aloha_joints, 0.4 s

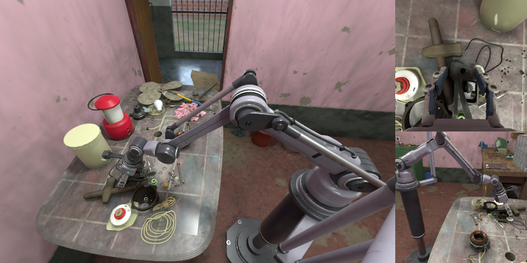R joints -40 63 135 5 61 170, 524 457 771, 33 36 -87, 75 -66 1, 62. Camera 64 430 1388, 55 -43 -71, -62 -79 0
[-0.694, 1.096, 2.360, 0.081, 1.067, 2.964, 0.58]

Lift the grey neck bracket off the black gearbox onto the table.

[-0.694, 1.103, 2.360, 0.081, 1.067, 2.965, 0.58]
